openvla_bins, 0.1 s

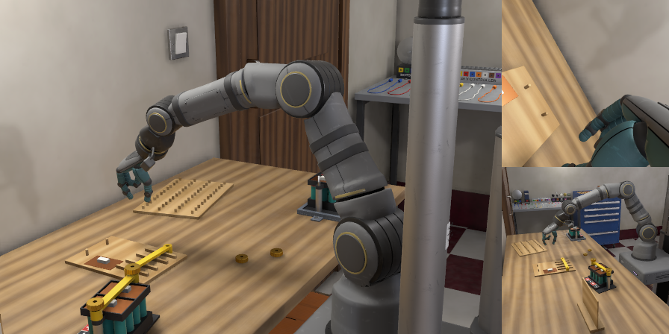R -235 60 1311, 12 87 48, -90 -12 43, 18, tips 13 18 104, 13 60 105, 5 36 62. Base. Camera 573, -3 -95 -30

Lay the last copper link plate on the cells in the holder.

119 139 121 129 127 128 56 128 128 128 128 128 128 128 128 128 128 128 128
